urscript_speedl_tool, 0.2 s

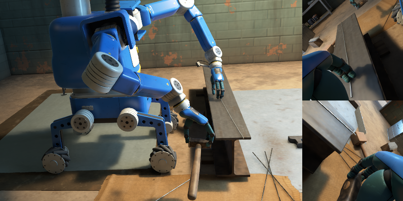R 131 571 1122, -8 99 -9, 96 5 -26, 58, tips 14 11 125, 25 79 125, -1 89 126. L 300 566 1631, -6 100 -5, -18 4 98, 60, tips 15 -10 124, 21 -84 125, 4 -86 126. Base. Camera 784, -3 33 94, 100 8 0

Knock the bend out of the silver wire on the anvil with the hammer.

speedl(in_tool([0.000, 0.000, 0.000, 0.00, 0.00, 0.00]), a=5) # right
rq_move(141) # right
set_thumb([0.000, 0.000, 0.000]) # right
set_index([0.000, 0.000, 0.000]) # right
set_middle([0.000, 0.000, 0.000]) # right
speedl(in_tool([-0.004, 0.023, -0.005, 0.00, 0.00, 0.00]), a=5) # left
rq_move(98) # left
set_thumb([0.000, 0.000, 0.000]) # left
set_index([0.000, 0.000, 0.000]) # left
set_middle([0.000, 0.000, 0.000]) # left
set_base([0.000, 0.000, 0.00])
